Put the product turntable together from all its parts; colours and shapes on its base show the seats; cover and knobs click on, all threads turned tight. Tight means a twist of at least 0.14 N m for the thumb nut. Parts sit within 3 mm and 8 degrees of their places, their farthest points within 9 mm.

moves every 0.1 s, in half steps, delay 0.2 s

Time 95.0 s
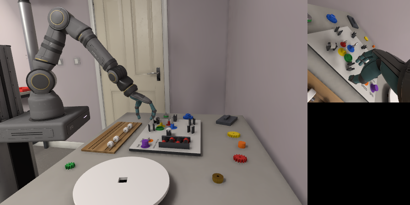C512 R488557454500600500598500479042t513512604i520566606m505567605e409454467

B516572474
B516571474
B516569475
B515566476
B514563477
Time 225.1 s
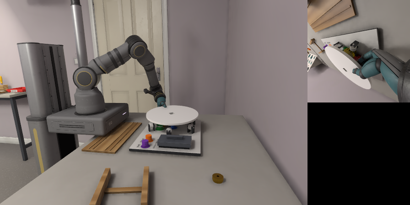C512 R510555477527479406502598479003t513532603i518548603m504548603e479481479

R500516498
R500520498t502529483i500492498m500490496
R500516498
hold
hold
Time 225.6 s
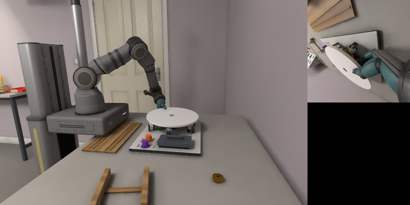C512 R510558477529479407501598478003t513533603i519548604m504548604e480483480

hold
R500498498500502498500
R500500498501504496500
R500504498501504496500
R500506498
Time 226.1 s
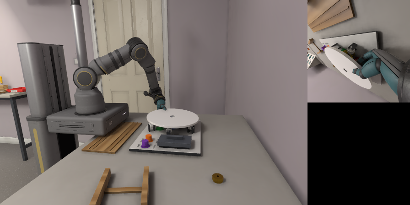C512 R510559477528480406501598479003t513533603i519548604m504548604e480484480

R500506498506502500500
R500506500516502504500
R500504498524500506500
R501504498527500508500
R500504498529502507500
